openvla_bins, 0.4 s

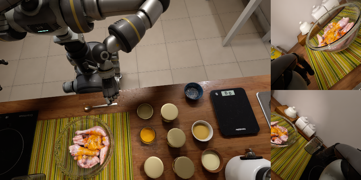R -455 -51 519, 7 38 92, 8 92 -39, 81, tips 13 -10 103, 18 89 104, 3 90 105, -11 90 102, -24 88 86. L -109 27 678, 8 40 92, -11 -91 40, 26, tips 13 -13 90, 13 -66 91, 6 -37 63, -8 -33 56, -18 -33 50. Camera 750, -7 -38 -92

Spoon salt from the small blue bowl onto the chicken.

done
